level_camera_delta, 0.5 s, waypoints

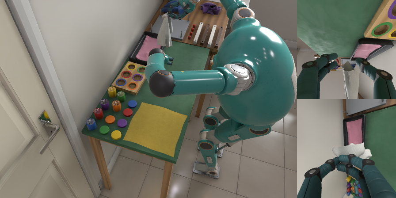R 140 726 1216, -59 78 20, 74 62 -25, 0, tips 0 -24 146, 12 -9 135, -12 -15 134. L 87 876 1034, 19 69 70, -96 -4 29, 44, tips 0 31 145, 12 -30 146, -12 -30 147. Base. Camera 1009, 1 76 65, 100 -1 0

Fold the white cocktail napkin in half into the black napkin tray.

R514500462500500500501t500502500i500500500m500497497 L514523477515504492501t500500500i500500500m500500500 B500500500
